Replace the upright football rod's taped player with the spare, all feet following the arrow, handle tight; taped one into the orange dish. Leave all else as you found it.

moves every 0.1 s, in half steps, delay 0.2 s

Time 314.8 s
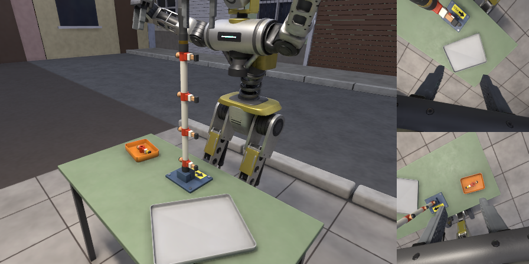C524 R442503507480597488447499585055e441484576 L504500425499600500594500466062e569468402

L539500466e540512494
L520500481
hold
hold
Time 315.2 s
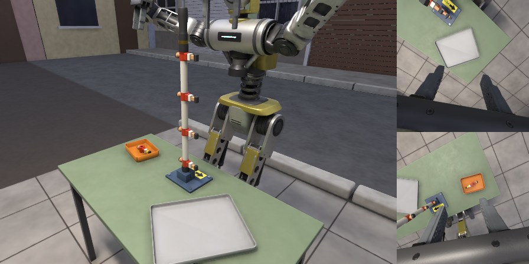C524 R442503507480597488447499585055e441484576 L516500414499600500594501466062e583470400

hold
hold
hold
hold
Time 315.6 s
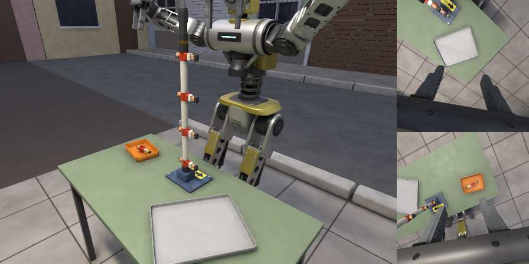C524 R442503507480597488447499585055e441484576 L517500413500600500594500466062e584471400

hold
hold
hold
hold
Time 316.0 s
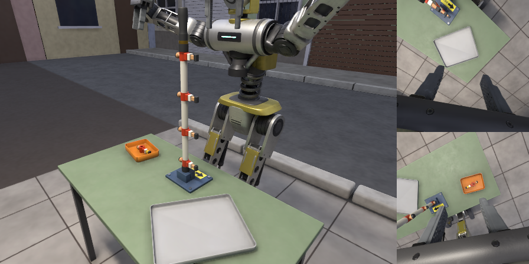C524 R442503507480597488447499585055e441484576 L517500413500600500594500466062e584471400

hold
hold
hold
hold
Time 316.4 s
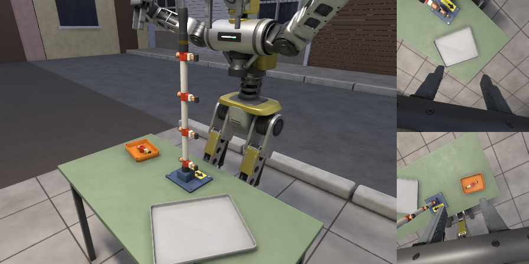C524 R442503507480597488447499585055e441484576 L517500413500600500594500466062e584471400

done
